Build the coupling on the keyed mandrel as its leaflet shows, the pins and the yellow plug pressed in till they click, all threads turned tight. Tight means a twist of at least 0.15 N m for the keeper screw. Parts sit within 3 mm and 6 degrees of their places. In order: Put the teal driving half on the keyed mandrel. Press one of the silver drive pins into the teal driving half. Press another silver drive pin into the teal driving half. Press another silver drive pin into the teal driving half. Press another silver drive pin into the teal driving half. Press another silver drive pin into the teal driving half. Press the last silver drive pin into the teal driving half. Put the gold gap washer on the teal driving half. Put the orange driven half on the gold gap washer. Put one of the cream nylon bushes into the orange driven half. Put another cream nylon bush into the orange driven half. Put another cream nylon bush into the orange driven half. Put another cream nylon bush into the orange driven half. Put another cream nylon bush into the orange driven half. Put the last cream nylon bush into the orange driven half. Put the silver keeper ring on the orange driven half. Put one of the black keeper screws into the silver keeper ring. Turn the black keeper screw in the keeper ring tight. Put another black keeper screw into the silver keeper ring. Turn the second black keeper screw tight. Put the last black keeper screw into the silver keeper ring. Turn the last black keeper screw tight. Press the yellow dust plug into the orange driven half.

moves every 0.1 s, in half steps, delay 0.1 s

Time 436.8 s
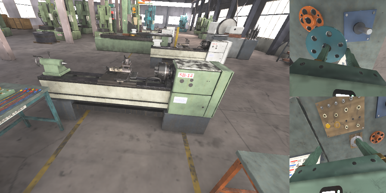C532 R074646298500600500490500401110e119603353 L057679194501600500591499458050e089621130

L533484499499562503500e510504486
L532486501501564502500e508506490
L532488501502564503500e509508489
L532490501502562503500e512508482
L532488501504562502500e512508485
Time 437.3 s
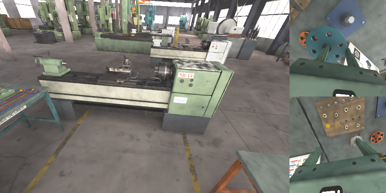C532 R074646298500600500490500401110e119603353 L065678194501600499550499413050e091624128

L532488501503562501500e509508489
L533490502503562501500e509508489
L533490502503562501500e509508489
L533490499503562501500e509506489
L532488501503560501500e510508486
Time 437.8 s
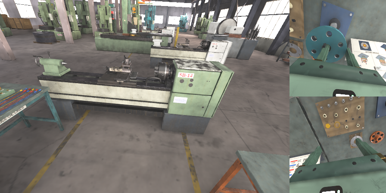C532 R074646298500600500490500401110e119603353 L073678194500600499492499400050e093626126

L530492502503556501500e509512489
L526492502503548501500e507508493
L522494500503538498500e507506493
L517494501503528498500e507504493
L511494502504518499500e506504494
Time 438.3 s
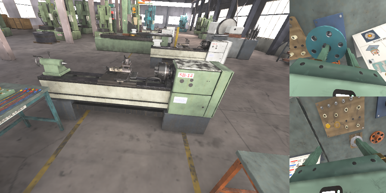C532 R074646298500600500490500401110e119603353 L080678193500600499449499414050e095629124

L508492502504510499500e506502494
Le504498495
hold
L501490502504500495500
hold
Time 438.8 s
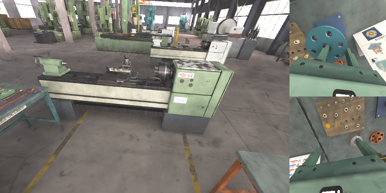C532 R074646298500600500490500401110e119603353 L081679193499600499443499418050e096630123

L504490502503500498500
L506492501
L506496501
L507498500503498498500
L507500500
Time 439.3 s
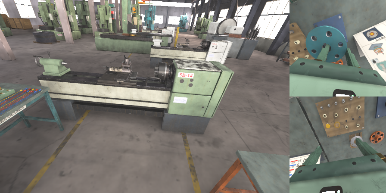C532 R074646298500600500490500401110e119603353 L081680193500600500443500418050e096631123

L507500500504498499500
L507500500
L507500500503498498500
L507500500
L504500499503498498500
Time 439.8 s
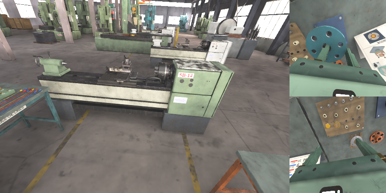C532 R074646298500600500490500401110e119603353 L083683193500600501445501417050e097633122

L503500501
L503500501
L503502501
L504504499
L504502499
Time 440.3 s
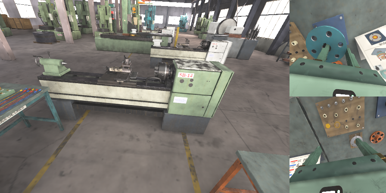C532 R074646298500600500490500401110e119603353 L082686193500600501445501416050e098635122

L504500499
L504502499
L504502499
L504502499
L504502499
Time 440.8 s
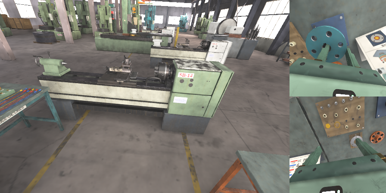C532 R074646298500600500490500401110e119603353 L082689193500600501445501416050e099637122

L504502499
L504500499
L504500499
hold
hold
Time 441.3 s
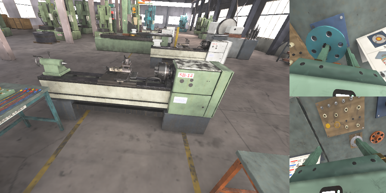C532 R074646298500600500490500401110e119603353 L082692193500600501445501416050e099639122

hold
R504510481496506498460
R505522461492514496460
R505538436488522493460
R506548419484530491470
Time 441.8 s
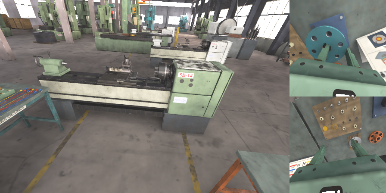C532 R075649292503600496483497402070e117605352 L082692193500600501445501416050e099639122

R508554411481534489500
R507556406479534487500
R509558405481532486500
R509556405483532485500
R509556405483534482500
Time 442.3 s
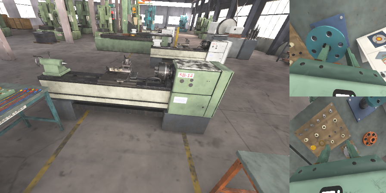C532 R076664268511597479453486413050e107621343 L082692193500600501445501416050e099639122

R507556406483534482500
R506556405482532481500
R507554406484532480500
R507554406486532478500
R507556406486530478500
